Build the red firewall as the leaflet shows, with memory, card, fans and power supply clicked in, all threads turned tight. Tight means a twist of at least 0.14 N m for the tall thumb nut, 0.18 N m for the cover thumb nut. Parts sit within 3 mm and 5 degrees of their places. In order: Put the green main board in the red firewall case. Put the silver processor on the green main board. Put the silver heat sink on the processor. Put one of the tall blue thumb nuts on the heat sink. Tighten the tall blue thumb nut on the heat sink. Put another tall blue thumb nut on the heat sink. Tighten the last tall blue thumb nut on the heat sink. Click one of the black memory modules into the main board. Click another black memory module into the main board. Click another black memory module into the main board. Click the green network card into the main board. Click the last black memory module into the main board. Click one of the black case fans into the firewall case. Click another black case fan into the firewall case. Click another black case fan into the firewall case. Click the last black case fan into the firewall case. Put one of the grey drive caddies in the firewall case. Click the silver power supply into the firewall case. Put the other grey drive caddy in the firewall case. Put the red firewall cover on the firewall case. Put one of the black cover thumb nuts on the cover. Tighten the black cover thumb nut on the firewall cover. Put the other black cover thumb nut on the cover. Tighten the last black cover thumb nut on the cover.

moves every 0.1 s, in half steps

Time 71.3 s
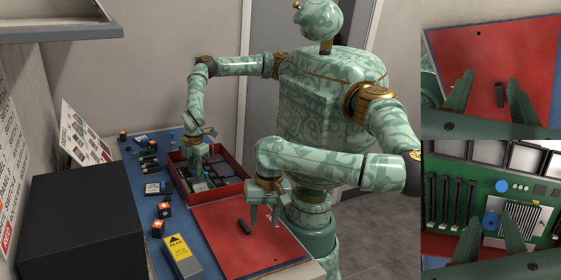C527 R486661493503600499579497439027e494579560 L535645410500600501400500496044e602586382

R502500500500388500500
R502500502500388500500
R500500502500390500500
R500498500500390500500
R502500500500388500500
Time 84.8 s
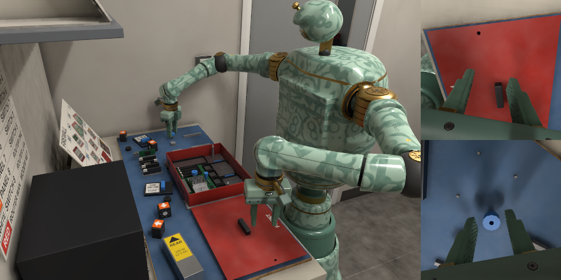C527 R455666583501600499542501591038e512589621 L535645410500600501400500496044e602586382

R500500500500500500463
hold
hold
hold
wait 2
R500486500
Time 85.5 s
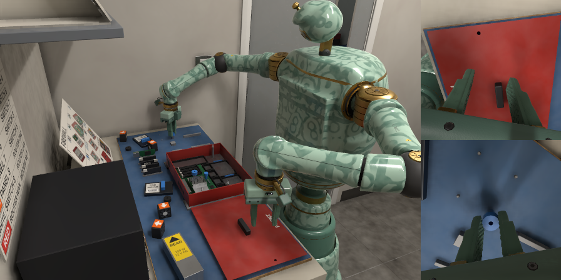C527 R455666583501600499542500591021e512589621 L535645410500600501400500496044e602586382

R502470498
R506448486500492500500
R513438468500480500500
R522446441500464500500
R530464415500448500500e481486477
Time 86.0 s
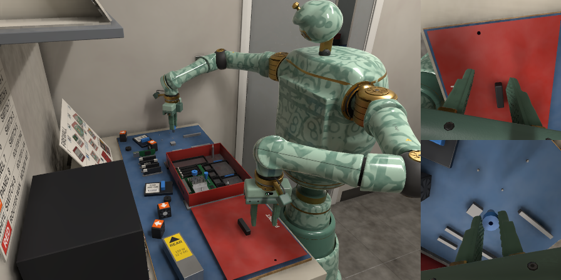C527 R458653573500600499523501597021e512585621 L535645410500600501400500496044e602586382

R535478403500440500500
R535486399500438498500
R537490399500438498500
R537492399498440500500
R537492399498440500500
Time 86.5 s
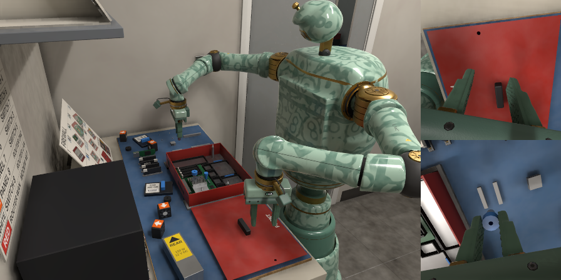C527 R468650546501600499465501594021e504584610 L535645410500600501400500496044e602586382

R537492401500438498500
R537490401500438498500e470498431
R537490399498440500500e474498429
R537490399498440500500
R537492399498438500500
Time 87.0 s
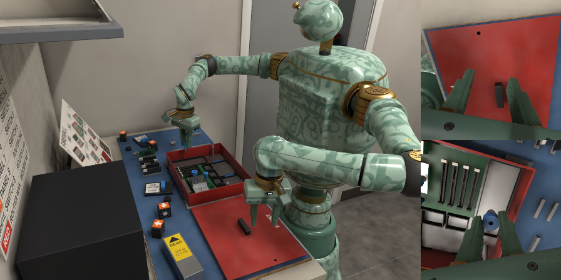C527 R478648519502600499419502559021e496585591 L535645410500600501400500496044e602586382

R535492399498438500500
R535490399498438500500
R537490401500438500500
R537490399500438500500
R537494399498440500500
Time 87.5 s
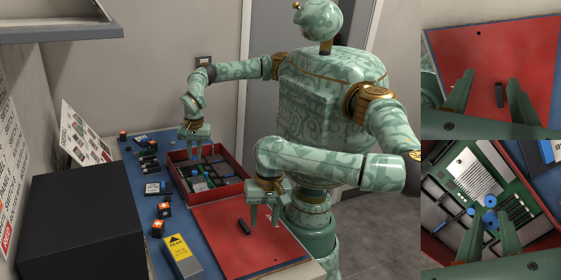C527 R487646492502600500400502504021e494588566 L535645410500600501400500496044e602586382

R535500403498442500500
R530518415498448500500
R524536435498458502500
R513542462498476502500
R504538488
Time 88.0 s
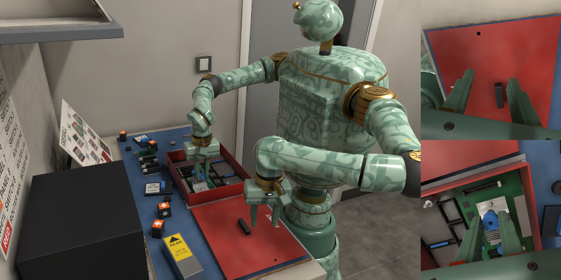C527 R494653474502600499405502468021e499595547 L535645410500600501400500496044e602586382

R500524500
R500508502500500500500
hold
hold
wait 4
R500498502
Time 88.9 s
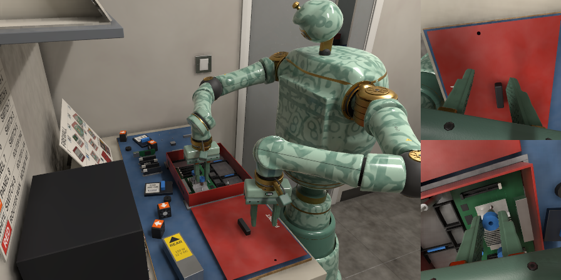C527 R493655474502600499405502468021e499597546 L535645410500600501400500496044e602586382

hold
hold
hold
R502510500
R502518500
R500520502
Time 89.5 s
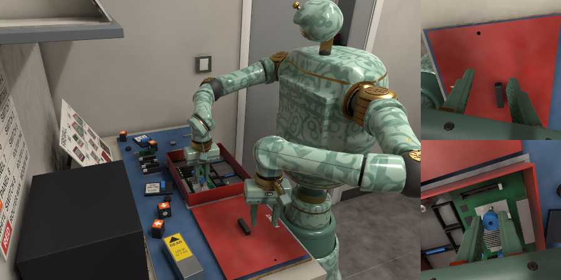C527 R494657474502600499405502468021e500598546 L535645410500600501400500496044e602586382

R500516502
R500514500
R502512500500508502500
R502506500500548502500e498490500
R500502502500590500500
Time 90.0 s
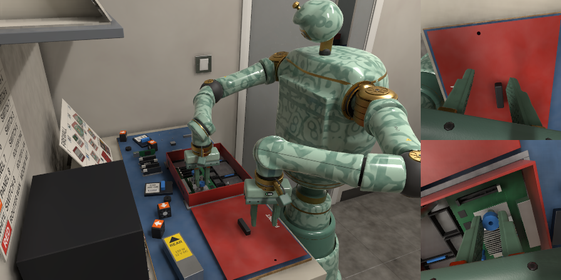C527 R494660474502600499402502482021e500599546 L535645410500600501400500496044e602586382

R500502502500610500500
R500502502500614500500
R500502502500616500500e496476498
R502502502500616502500
R502502502500614502500
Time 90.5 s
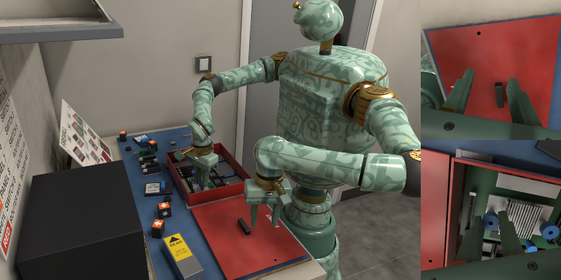C527 R494660474502600499435502576021e499593546 L536645410500600501400500496044e602586382

R502502502500616500500
R502502502500616500500e498474492
R502502502500614500500
R502502502500614500500
R502502502500614500500
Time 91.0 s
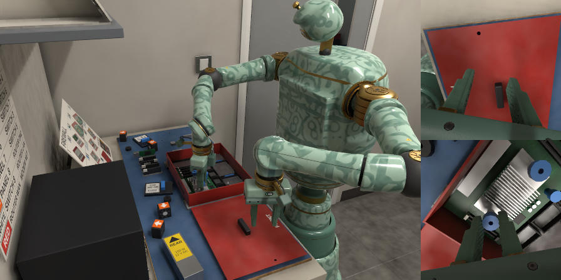C527 R494660474502600499535500594021e498587544 L535645410500600501400500496044e602586382

R502502502500614500500e500474492
R502502500500614500500
R502502500500614500500
R502502500500614500500e504474488
R502502502500614500500
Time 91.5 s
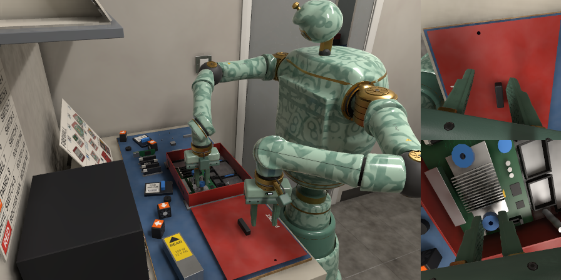C527 R494660474502600499599498514021e499580542 L535645410500600501400500496044e602586382

R502502502500614500500
R502502500500614500500e508470486
R502502500500616500500
R502502500500614500500
R500502500500614500500
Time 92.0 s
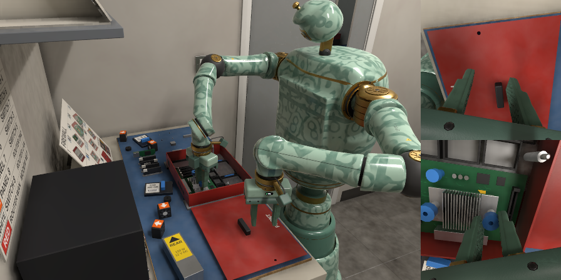C527 R494660474502600499560498420021e501572538 L535645410500600501400500496044e602586382

R500502502500614500500e502494496
R500502502500614500500
R500502502500614500500e500500500
R500502502500614500500
R500502502500614500500
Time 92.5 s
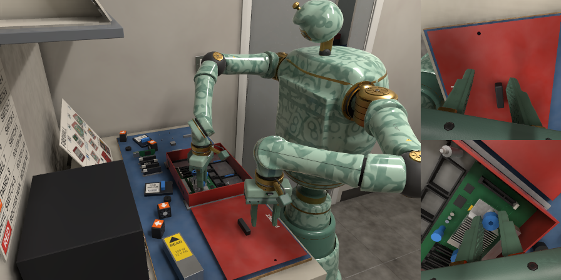C527 R494660474502600499459500409021e502570537 L536645410500600501400500496044e602586382

R500502502500612500500
R500502502500610500500
R502502502502602500500e527464465
R502502502502568500500e531464465 Le500496500
R500502502502528502500
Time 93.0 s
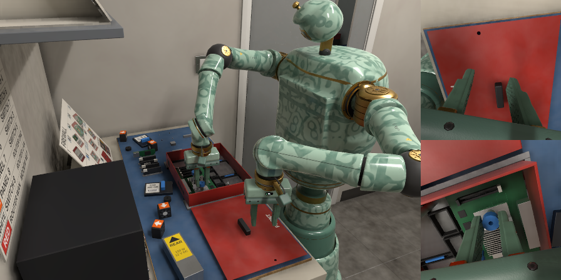C527 R494660474502600498403502476021e507562531 L536645410500600501400500496044e602586382

hold
hold
R502500502500450500510e484520518 Le500500500
R502500502500402500508e467542537
R502500502500384500500
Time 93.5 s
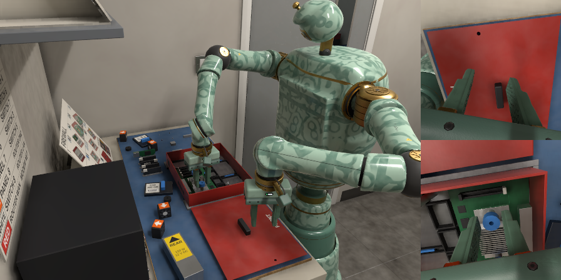C527 R494661474502600499415501447029e504565534 L535645410500600501400500496044e602586382

R500498500500384500500
R500498498500384500500
R500500500500386500500
R500500500500386500500
R500500502500386500500
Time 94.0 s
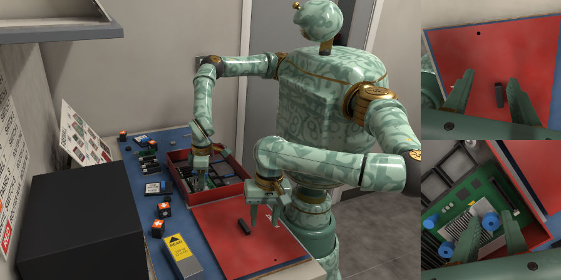C527 R494660474502600499507499400029e500575540 L535645410500600501400500496044e602586382

R502500500500386500500
R502500500500384500500
R500498500500384500500
R500498502500386500500
R502500502500386500500e498522508
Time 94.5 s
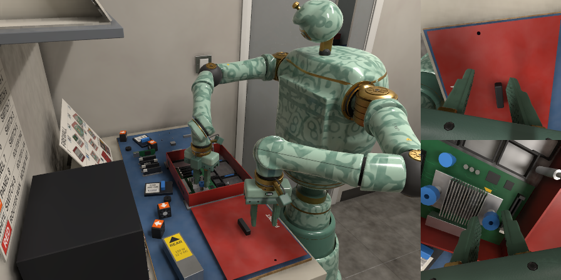C527 R494660474502600499591498459029e499583543 L535645410500600501400500496044e602586382

R502500500500386500500
R502498498500384500500
R500500500500384500500
R500500502500386500500
R500500502500386500500
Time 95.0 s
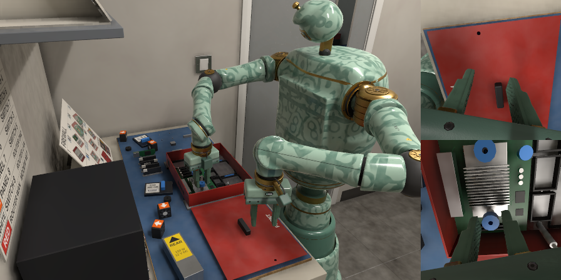C527 R494660474502600499580499560029e499590545 L535645410500600501400500496044e602586382

R502500500500384500500
R502500500500384500500
R502498500500386500500e502516504
R500498500500386500500
R500500500500384500500
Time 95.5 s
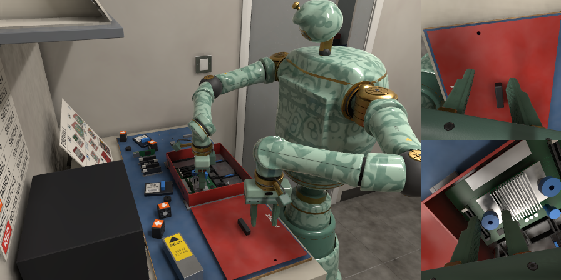C527 R494660474502600500485501599029e499596546 L535645410500600501400500496044e602586382

R502500500500386498500
R500498500498386500500
R500500500498384500500
R500500502500384500500
R500500500500386500500
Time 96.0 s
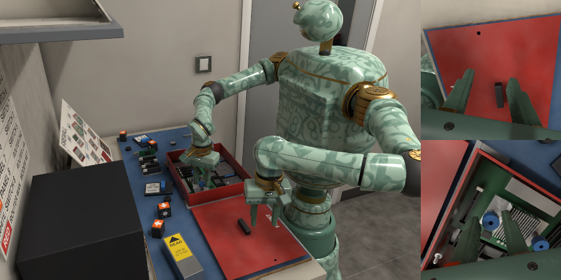C527 R493660474502600499406502533029e500602546 L535645410500600501400500496044e602586382

R502500500500386500500
R502498500500392500500
R502500500500432500500
R500500500500476500500
hold
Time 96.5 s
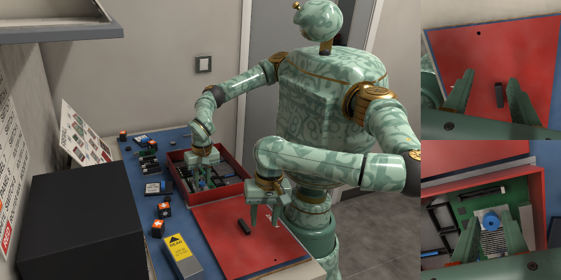C527 R493660474502600499408501462029e502605546 L535645410500600501400500496044e602586382

hold
R500498502500548500471
R500500502500594500500e492480502
R500500502500610502500
R500500502500612502500
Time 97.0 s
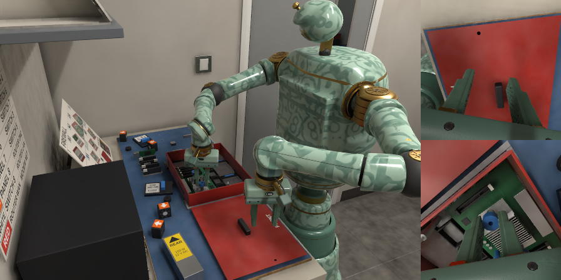C527 R493660474502600499401502515021e501602546 L536645410500600501400500496044e602586381

R500500502500610500500
R500500502500610500500
R502500502500612502500
R502500502500612500500
R502500502502612500500
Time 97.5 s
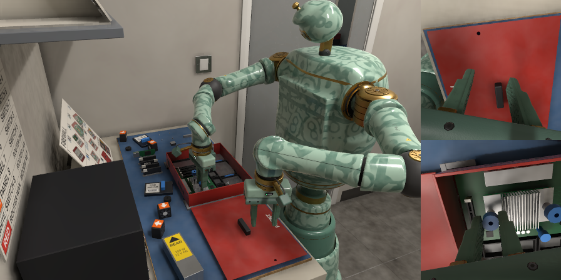C527 R494660474502600499463502593021e499598546 L535645410500600501400500496044e602586381

R502500502502612500500
R502500502502610500500e498472494
R502500502502610500500
R502500502500612500500
R502500502500612500500
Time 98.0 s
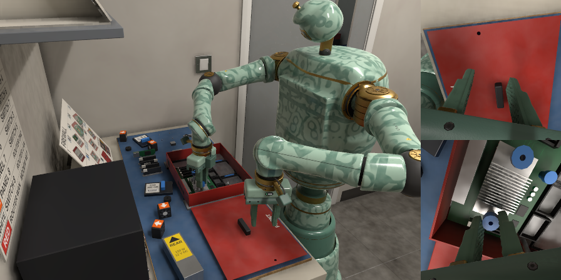C527 R494660474502600499562500579021e499591545 L535645410500600501400500496044e602586382

R502500502500610500500
R502500502500610500500
R502500500500610500500e500472492
R502500502500612500500
R502500502500612500500
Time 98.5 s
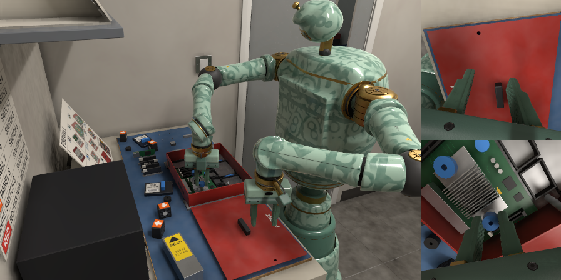C527 R494660474502600499599498487021e499585544 L535645410500600501400500496044e602586382

R502500502500612500500
R502500502500612500500
R502500502500610500500e504470488
R502500502500610500500
R502500502500612500500
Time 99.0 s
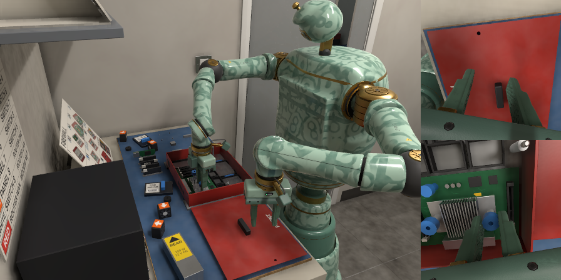C527 R494661474502600499539498408021e499578541 L535645410500600501400500496044e602586382

R502500502500610500500
R502500502500610500500
R502500502500612500500e510470484
R502500502500610500500
R502500502500610500500
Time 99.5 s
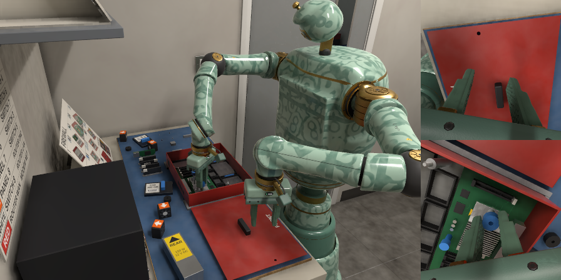C527 R494661474502600499440500420021e502570537 L535645410500600501400500496044e602585382

R502500502500604500500e514470482
R502500502500566500500
hold
hold
hold
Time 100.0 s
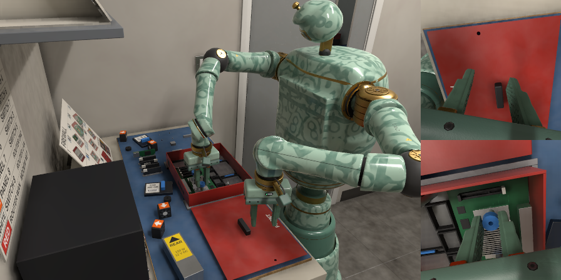C527 R494661474502600499409501458021e504566535 L535645410500600501400500496044e602586382

R502498502500454500510
R502498502500406500508
R502498500500388500500
R500500500500388500500
R500500498500388500500e492526514
